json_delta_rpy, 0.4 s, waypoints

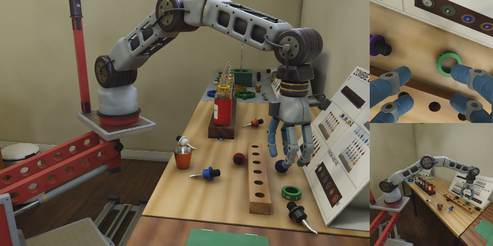R 404 -737 91, 1 1 -100, -40 -92 -1, 42, tips 18 -29 147, 18 29 147, -18 29 147, -18 -29 147. Base. Camera -188 -1155 400, 55 77 -31, 81 -58 -1

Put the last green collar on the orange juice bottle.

{"arm": {"position": {"x": -8.7, "y": -27.2, "z": -13.3}, "rotation": {"roll": -0.4, "pitch": 0.1, "yaw": -6.9}, "thumb": {"thumb_x": 0.0, "thumb_y": 0.4, "thumb_z": 0.0}, "index": {"index_x": 0.0, "index_y": -0.4, "index_z": -0.1}, "middle": {"middle_x": 0.0, "middle_y": -0.4, "middle_z": -0.1}, "ring": {"ring_x": 0.0, "ring_y": 0.1, "ring_z": 0.0}}, "base": {"forward": 0.0, "left": 0.1, "turn_left": 0.0}}
